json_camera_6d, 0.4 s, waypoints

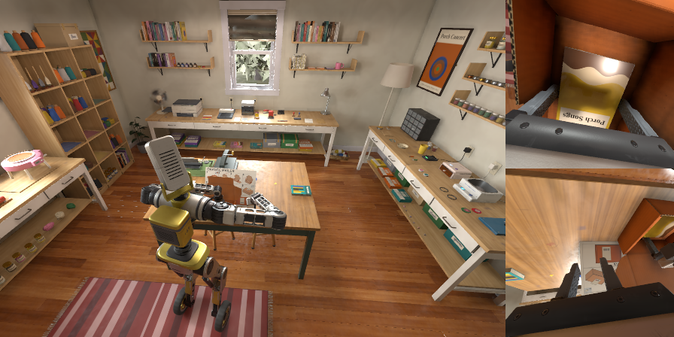R -1 256 1548, -14 31 94, -98 12 -18, 38. L -260 337 1665, -1 83 56, 12 -56 82, 110. Base. Camera 1234, 0 -83 -56
{"right": {"position": [-0.001, 0.256, 1.548], "rotation": [0.170, 0.942, -0.290, -0.976, 0.120, -0.181], "gripper": 0.038}, "left": {"position": [-0.260, 0.337, 1.665], "rotation": [-0.993, -0.072, 0.097, 0.120, -0.557, 0.822], "gripper": 0.110}, "base": [0.000, 0.000, 0.000]}

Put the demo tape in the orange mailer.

{"right": {"position": [-0.001, 0.256, 1.548], "rotation": [0.170, 0.942, -0.290, -0.976, 0.120, -0.181], "gripper": 0.038}, "left": {"position": [-0.261, 0.293, 1.635], "rotation": [-0.994, -0.064, 0.086, 0.108, -0.558, 0.823], "gripper": 0.110}, "base": [0.000, 0.000, 0.000]}
